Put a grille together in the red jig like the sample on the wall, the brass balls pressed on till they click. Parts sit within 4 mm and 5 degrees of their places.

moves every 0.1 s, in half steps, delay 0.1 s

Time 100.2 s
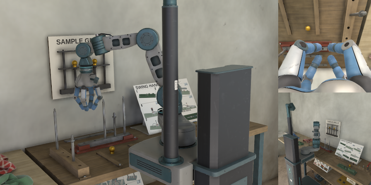C511 R440587633500600501402500518029t500476658i524500657m500524657r476500658e510510625

R467540403
R468540405
R469538409
R471536412
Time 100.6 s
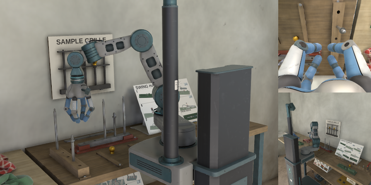C511 R433596612500600500402500518029t500476658i524500657m500524657r476500658e502512619

R477532430
R484528455
R494530477
R499540491
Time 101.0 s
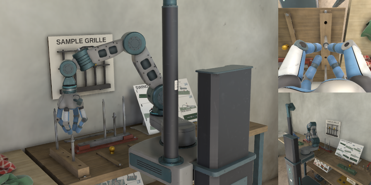C511 R428603598500600500402500518029t500476658i524500657m500524657r476500658e494514613

R500534500
R500518503
R501504502
hold
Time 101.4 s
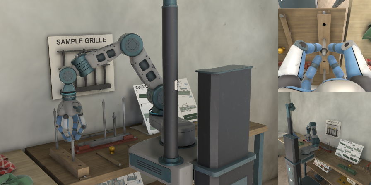C511 R427609597500600500402500518029t500476658i524500657m500524657r476500658e492515613

hold
Rt500505500i496500500m500496500r506500500
hold
Rt500506500i496500501m500496501r506500500
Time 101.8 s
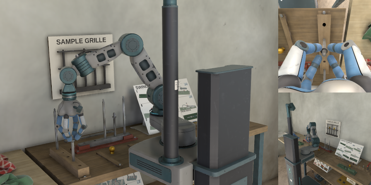C511 R427609597500600500402500518025t500479658i522500657m500523657r478500658e492515613

Rt500506500i496500500m500496500r506500500
Rt500505500i495500500m500495500r506500500
Rt500506500i495500500m500494500r506500500
Rt500506500i495500500m500495500r506500500
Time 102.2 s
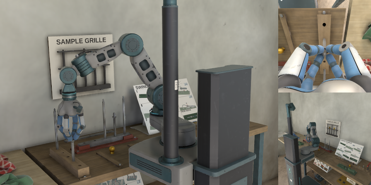C511 R427609597500600500402500518013t500485658i517500657m500517657r485500658e492515613

Rt500506500i495500500m500495500r506500500
Rt500502499i498500499m500497499r503500499
Rt500511493i485500491m500483491r516500490
Rt500519487i472500481m500470480r529500479
Rt500525483i464500473m500463472r537500471
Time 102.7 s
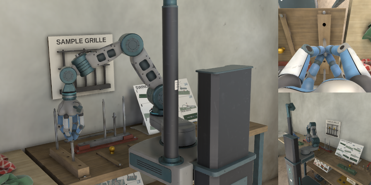C511 R427609597500600500402500518007t500489658i515500658m500515658r488500658e492515613

R500486500r535500472
R500464500t500523484
R500448500r534500473
R501444502m500464472
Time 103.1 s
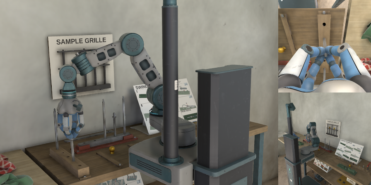C511 R427606597500600500402500518005t500490657i514500657m500514657r490500657e493515613

R502450513
R506458535
R511470563
R513480587
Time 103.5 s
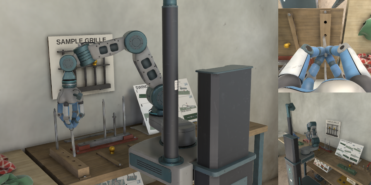C511 R428596600500600500402500518005t500490657i514500657m500514657r490500657e497512615

R514488601
R512490605
R509494605
R506500604
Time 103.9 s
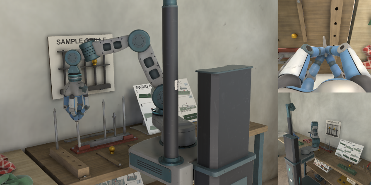C511 R431592620500600500402500518005t500490657i514500657m500514657r490500657e501512621

R509506605e503514535
R516510604e507514537
R524510601
R529512598
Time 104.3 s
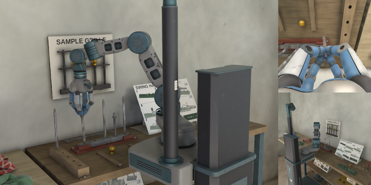C511 R433594642500600499402500518005t500490657i514500657m500514657r490500657e502514629

R531516591
R531514584
R523516562t500522485i465501473r534501473
R513518535
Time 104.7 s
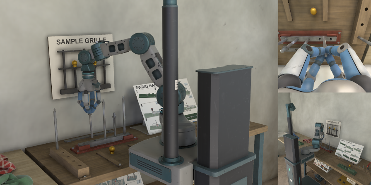C511 R439597662500600499402500518005t500490657i514500657m500514657r490500657e505515636

R505516514i465501474m501464472r534501473
R502508503
hold
Ri465501474m501464472r534501474
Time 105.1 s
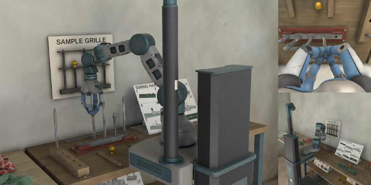C511 R441600667500600500402500518005t500490657i513500657m500514657r490500657e505516638

Ri465501474m501464472r534501474
R499500498i465501474m501464472r534501474
R496502501i465501474m501463472r534501474
R496504501i465501474m501463472r534501474
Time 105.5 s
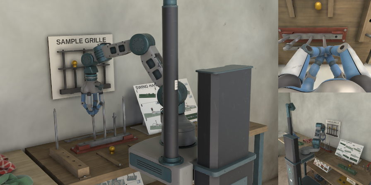C511 R441600666500600500402500518005t500490657i513500657m500514657r490500657e505516638

R497506502i465502474m501463472r534502474
R500506500i465502473m501463471r534502473
R500508500i465502473m501463471r534502473
R500508500t500521486i465502474m501463472r534502474
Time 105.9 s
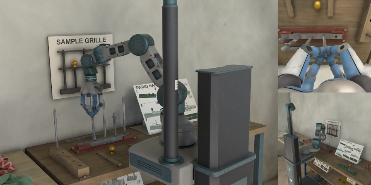C511 R440601667500600500402500518005t500490657i513500657m500514657r490500657e504517638

R500510500i465502474m501463472r534502474
R503512500i465502473m501463471r534502473
R506516501i465502473m501463471r534502473
R507520503i465502474m501463471r534502473
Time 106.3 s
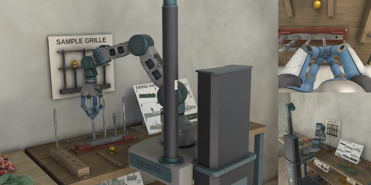C511 R441604667500600500402500518005t500490657i513500657m500514657r490500657e503517638

R507524503i465502474m501463471r534502474
R506520501i465502474m501463471r534502474
Ri465502474m501463471r534502474
Ri465502474m501463471r534502473
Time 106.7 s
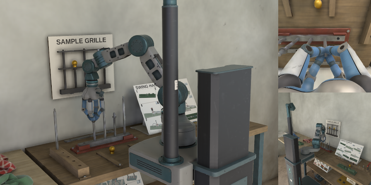C511 R442608667500600500402500518005t500490657i513500657m500514657r490500657e503518639

Ri465502474m501463471r534502474
Ri465502474m501463471r534502474
R502504499t500511494i481501489m501479488r519501489
Rt500501500i500500499m500499500r500500499
Rt500498500i502500500m500502500r498500500
Rt500496500i504500500m500504500r496500500
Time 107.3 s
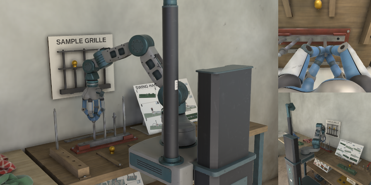C511 R442608667499600500402499518007t500489657i515500657m500515658r488500658e504518639

Rt500488500i510500500m500510499r488500500
Rt500487500i512500500m500511499r487500500
Rt500492500i506500500m500506500r491500500
Ri501500500m500501500r497500500
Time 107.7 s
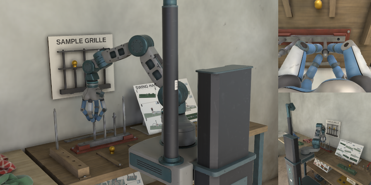C511 R442609667500600500402500518029t500477657i525500657m500525657r478500657e503518639

R498488501m500498500
R500468500
R494458495
R482464486
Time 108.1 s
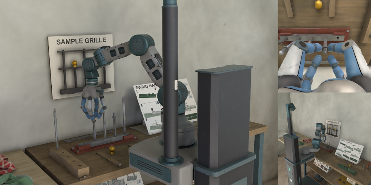C511 R442604667500600500402500518029t500476657i524500657m500524657r476500657e504517639

R461466474
R444460459
R428454448
R421454441
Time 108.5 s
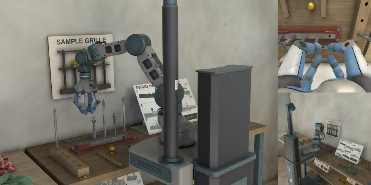C511 R433596660500600500402500518028t500476657i524500657m500524657r476500657e500517636

R419458440e439516477
R419466435e435520475
R420472434e433520472
R421474431e429522470
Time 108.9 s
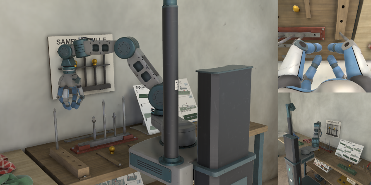C511 R415587647500600500402500518028t500476657i524500657m500524657r476500657e487519631

R429478440
R444482454
R464500471
R485526486
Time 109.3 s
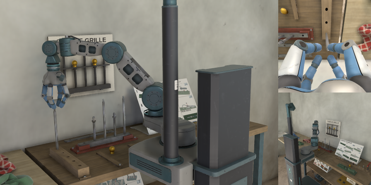C511 R402583636500600500402500518028t500476657i524500657m500524657r476500657e474524625

R498544497
R501548502
R501538502
R501518502
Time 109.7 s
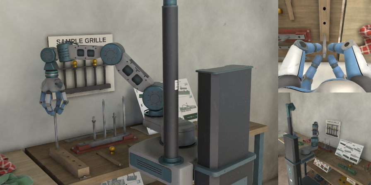C511 R401592635500600500402500518028t500476657i524500657m500524657r476500657e472525625

R500504500
hold
hold
Rt500504500i496500500m500496500r505500500
hold
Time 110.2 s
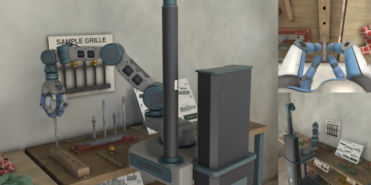C511 R401593635500600500402500518028t500477657i524500657m500524657r476500657e472526625

Rt500504500i496500500m500496500r505500500
Rt500504500i496500500m500495500r505500500
Rt500504500i496500500r505500500
Rt500504500i496500500m500495500r505500500
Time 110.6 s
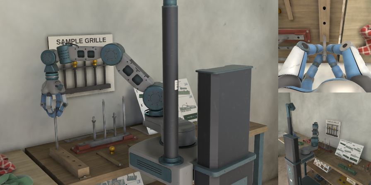C511 R401593635500600500402500518017t500482657i519500657m500518657r483500658e472526625

Rt500504500i496500500m500495500r505500500
Rt500504500i496500500m500495500r505500500
Rt500505500i496500500m500495500r505500500
Rt500504498i493500497m500493496r508500496
Rt500513491i479500487m500479486r521500486
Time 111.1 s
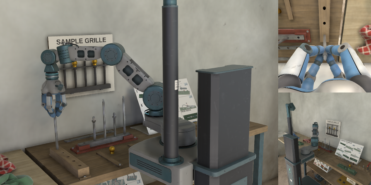C511 R401593635500600500402500518009t500486658i515500658m500514658r487500659e472526625

Rt500521485i467500476m500467475r533500474
R500486500t500523484i465500473m500465473r535500472
R500464500i466500474m500466474r534500473
R500450500t500521486r533500474
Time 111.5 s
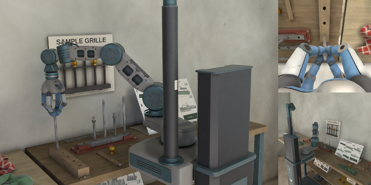C511 R401592635500600500402500518005t500488656i514500657m500512657r490500657e472525625

R503448500
R512452506
R529458516e522476499
R551470532
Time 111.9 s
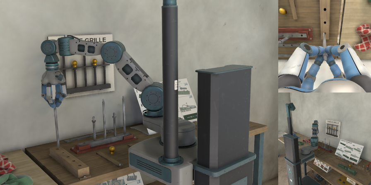C511 R402581636500600500402500518005t500488656i514500657m500512657r490500657e473523624

R570478546
R579490561
R578502570
R568512567
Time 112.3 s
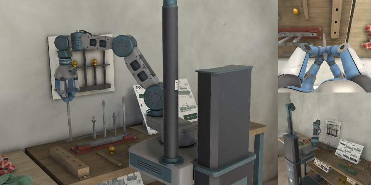C511 R417578646499600500402499518005t500488656i514500657m500512657r490500657e485517628

R559514558
R545516542
R526520523
R509516509
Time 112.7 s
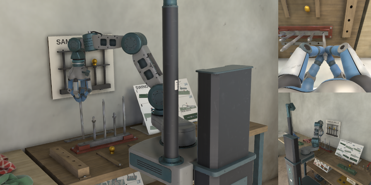C511 R428582657500600500402500518005t500488656i514500657m500512657r490500657e496515632

R501508502
hold
hold
hold
R497500500
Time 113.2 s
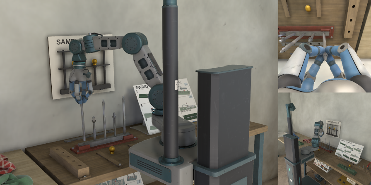C511 R429584658500600500402500518005t500488656i514500657m500512657r490500657e496515633

R494502499
R496506501
R498506501
R502506499
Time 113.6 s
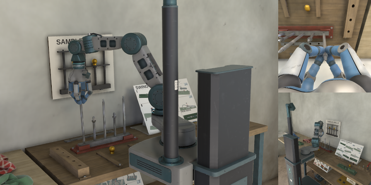C511 R428584658500600500402500518005t500488656i514500657m500512657r490500657e496515633

R502508499
R500510500
R501510502
R503514500
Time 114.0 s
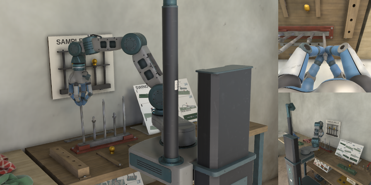C511 R428586658500600500402500518005t500488656i514500657m500512657r490500657e495515633

R506518501t500520487i465500473m501466474
R506522501
R504522502
R504514502
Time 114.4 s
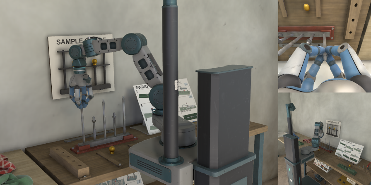C511 R429590658500600500402500518005t500488656i514500657m500512656r490500657e496516633

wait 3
Rt500511494i481500488m501482489r518500489
R500498500t500499500i501500500m500500501r499500500
Rt500498500i502500500m500502500r498500500
R500494500t500496500i504500500m500504500r496500500
